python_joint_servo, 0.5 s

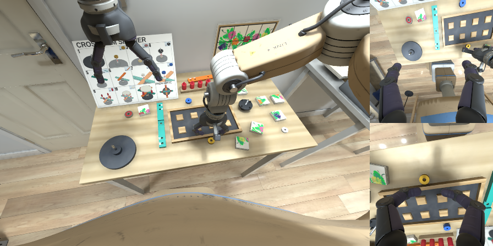R joints 102 6 -122 100 -58 5 97, 354 -118 69, 0 0 -100, 8 100 0, 37, tips 0 -27 130, 0 27 131. L joints 138 4 -118 86 -70 48 -101, 393 119 338, 0 0 -100, 0 -100 0, 126, tips 0 75 146, 0 -74 147. Torso joints 527. Base. Camera 90 -5 582, 54 -3 -84, -6 -100 0
right.servo_j([1.772, 0.103, -2.135, 1.748, -1.007, 0.087, 1.699])
right.gripper.move(0.037)
right.move_thumb(0.000, -0.027, 0.130)
right.move_index(0.000, 0.027, 0.131)
left.servo_j([2.407, 0.076, -2.059, 1.508, -1.230, 0.838, -1.770])
left.gripper.move(0.126)
left.move_thumb(0.000, 0.075, 0.146)
left.move_index(0.000, -0.074, 0.147)
torso.move(0.527)
base.move(0.000, 0.000, 0.000)

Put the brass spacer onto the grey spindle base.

right.servo_j([1.750, 0.132, -2.232, 1.753, -0.915, 0.051, 1.454])
left.servo_j([2.408, 0.075, -2.059, 1.507, -1.231, 0.840, -1.771])
